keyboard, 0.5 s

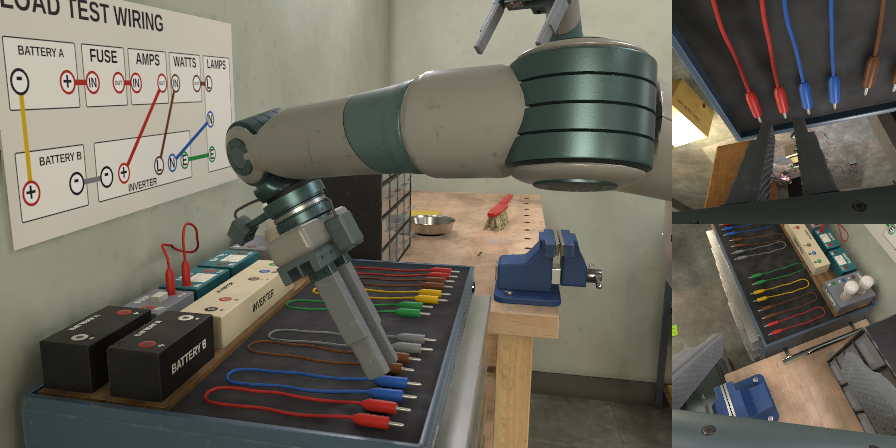R 348 -84 1368, -46 77 -45, -69 0 72, 128. L 43 285 667, 46 87 -18, 36 1 93, 21. Base. Camera 344, 0 20 98, 100 1 0

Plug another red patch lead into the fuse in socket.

L> f35 q2 l1
